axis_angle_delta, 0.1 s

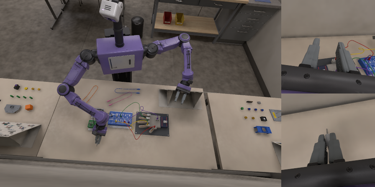R 639 -267 894, 63 -33 -70, -33 -93 14, 10. L 514 351 1118, 81 -54 -24, -55 -83 0, 36. Base. Camera 837 -43 1960, -45 14 -88, 20 98 6

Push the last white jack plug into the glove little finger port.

right position: -0.3 1.0 5.9; rotation: -0.48 0.30 0.82 20.5; gripper: 0.0
left position: 0.0 0.0 0.0
base: 0.0 0.0 0.0
